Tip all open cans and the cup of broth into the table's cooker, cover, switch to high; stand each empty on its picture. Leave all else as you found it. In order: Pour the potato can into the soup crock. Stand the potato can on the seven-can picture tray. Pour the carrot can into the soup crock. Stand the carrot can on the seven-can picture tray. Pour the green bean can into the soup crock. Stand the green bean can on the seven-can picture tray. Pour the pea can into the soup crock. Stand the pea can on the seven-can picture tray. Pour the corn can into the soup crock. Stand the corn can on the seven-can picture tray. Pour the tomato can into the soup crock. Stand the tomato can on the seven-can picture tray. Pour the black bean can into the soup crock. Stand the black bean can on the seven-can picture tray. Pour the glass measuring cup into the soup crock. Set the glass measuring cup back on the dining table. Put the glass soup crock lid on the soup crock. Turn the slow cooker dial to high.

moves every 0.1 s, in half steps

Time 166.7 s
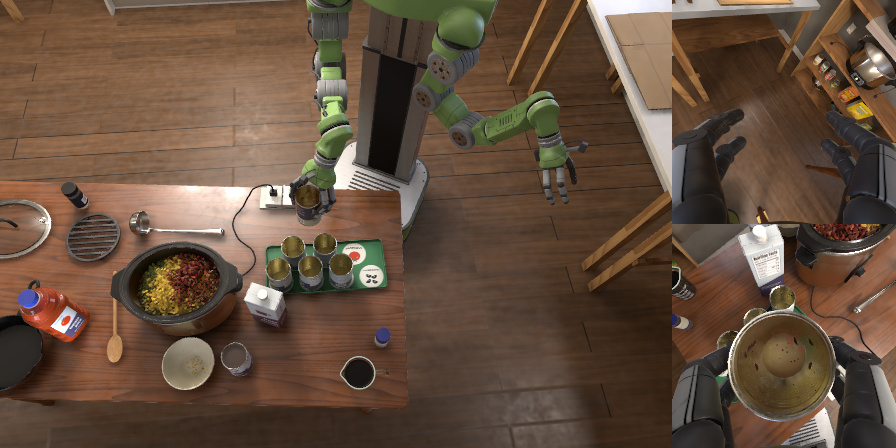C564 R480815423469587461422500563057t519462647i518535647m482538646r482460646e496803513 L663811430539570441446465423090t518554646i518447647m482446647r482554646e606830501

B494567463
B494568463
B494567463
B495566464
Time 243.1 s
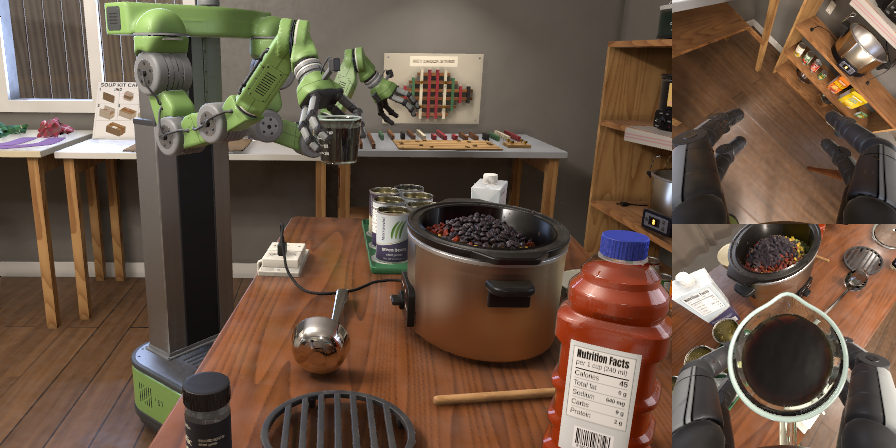C515 R505541562540577450422500438070t518459646i518545647m482546647r482460646e434541634 L557550796567570523561465429090t518554646i518447647m482446647r482554646e480570761

B489459519
B490465517
B492472514
B494478510
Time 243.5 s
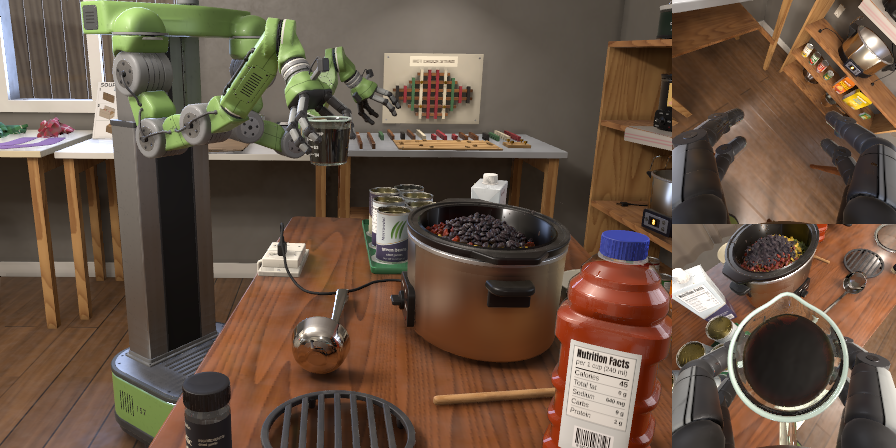C515 R501541559542577451424500435070t518459646i518545647m482546647r482460646e426541626 L543550794566570526564465431090t518554646i518447647m482446647r482554646e465570756

B496485507
B498492504
B500496502
B503493504
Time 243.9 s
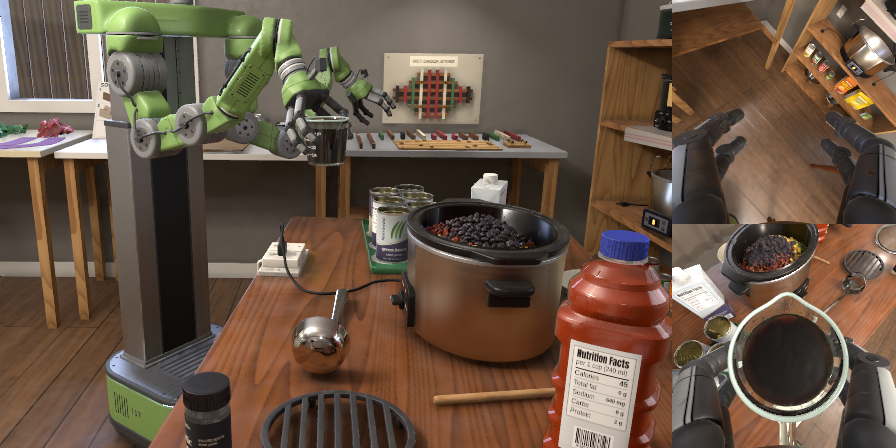C515 R499541558543577452425500434070t518459646i518545647m482546647r482460646e424541624 L539550794566570527565465432090t518554646i518447647m482446647r482554646e461570754

B506486509
B508477515
B511469519
B514461524
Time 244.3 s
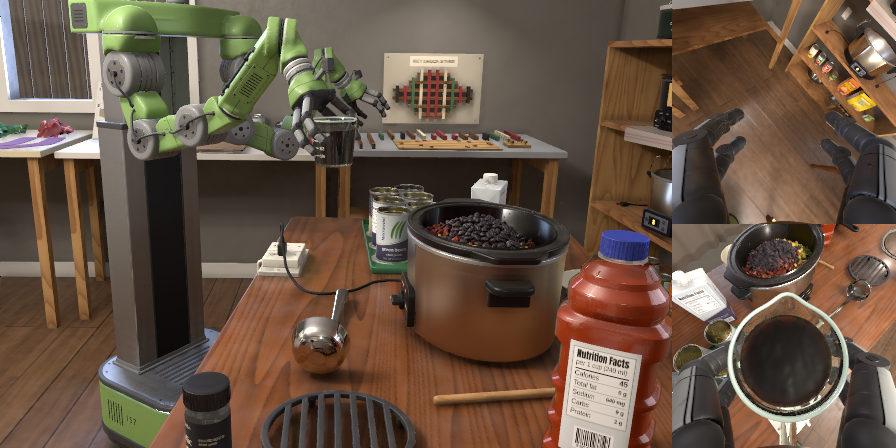C515 R504541553545576454428500430070t518459646i518545647m482546647r482460646e425541616 L532550790565570530568465435090t518554646i518447647m482446647r482554646e457570748

B517455528
B518449532
B521444535
B523440538
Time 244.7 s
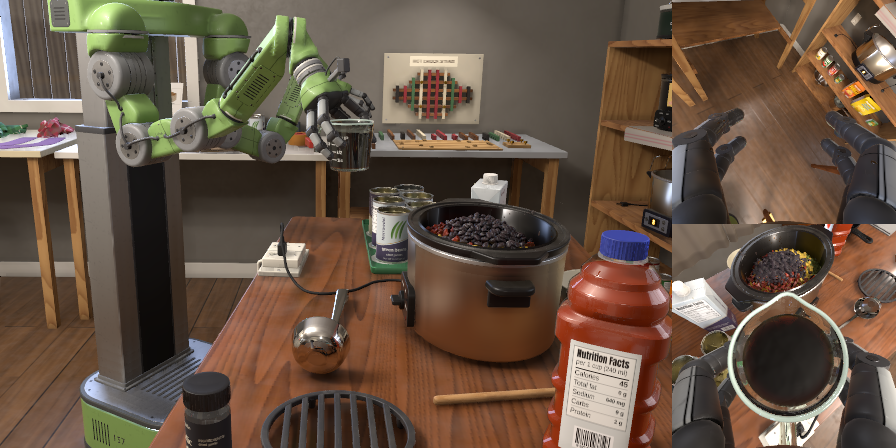C515 R512541542549576458435500424070t518459646i518545647m482546647r482460646e427541599 L518551781562570536573465442090t518554646i518447647m482446647r482554646e448570733

B525437540
B525433542
B526430544
B527430545
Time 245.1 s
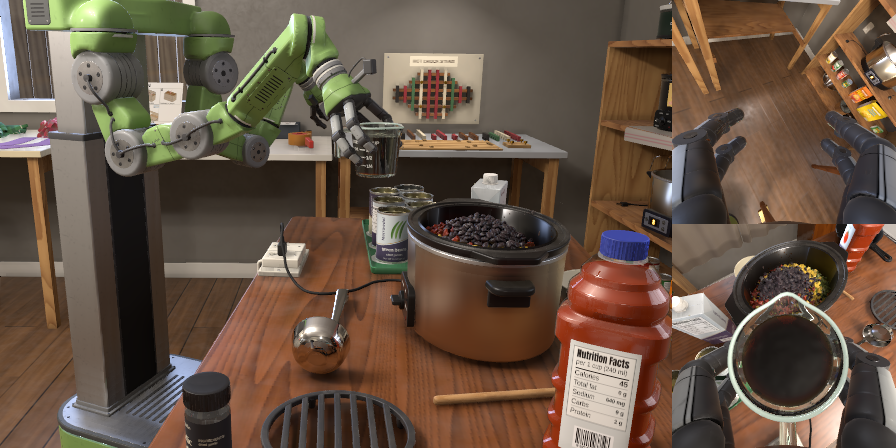C515 R524541529554577465445500417070t518459646i518545647m482546647r482460646e433541576 L501550767557570543580465451090t518554646i518447647m482446647r482554646e438570712

B528430545
B527430544
B526432543
B525434542
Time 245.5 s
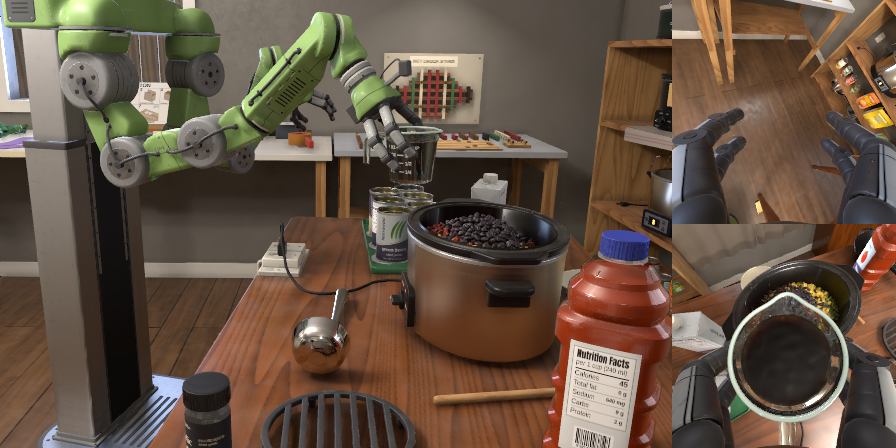C515 R539541518558577472456500410070t518459646i518545647m482546647r482460646e442541553 L486550751551570550585465461090t518554646i518447647m482446647r482554646e430570688

B524437540
B522442537
B520446534
B518452530
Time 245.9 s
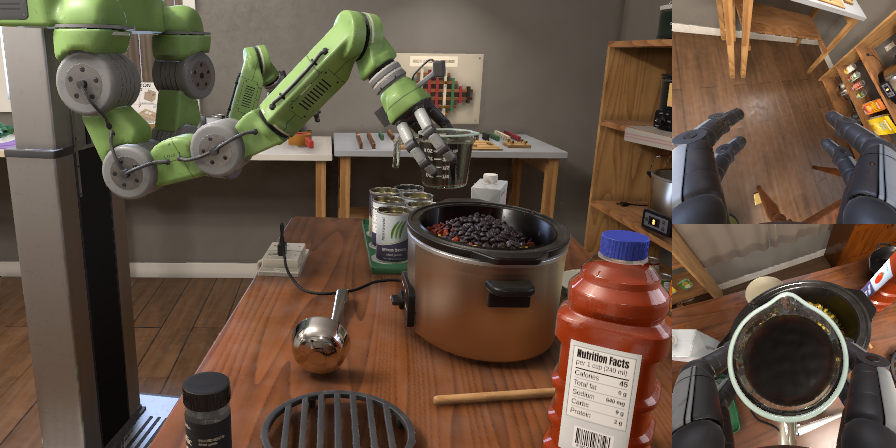C515 R551541509560577478465500406070t518459646i518545647m482546647r482460646e452541534 L475550736546570555589465471090t518554646i518447647m482446647r482554646e425570667

B516458526
B513465522
B510472518
B507479513
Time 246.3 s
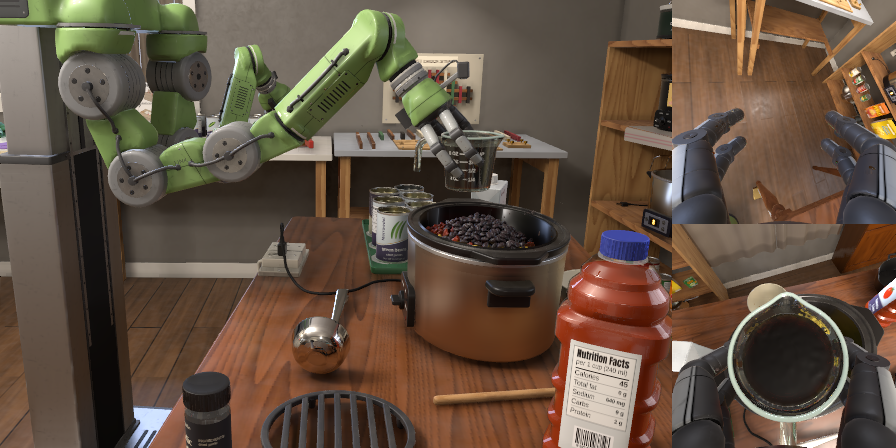C515 R559541505562577482471500404070t518459646i518545647m482546647r482460646e460541523 L469550727542570558591465476090t518554646i518447647m482446647r482554646e424570654

B504487508
hold
hold
hold
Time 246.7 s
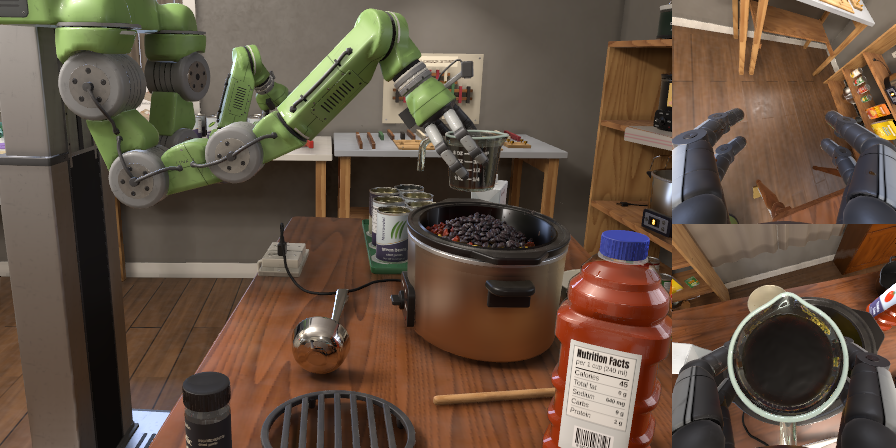C515 R560541505562577482472500404070t518459646i518545647m482546647r482460646e461541520 L468550726542570558591465477090t518554646i518447647m482446647r482554646e424570651

hold
hold
hold
hold
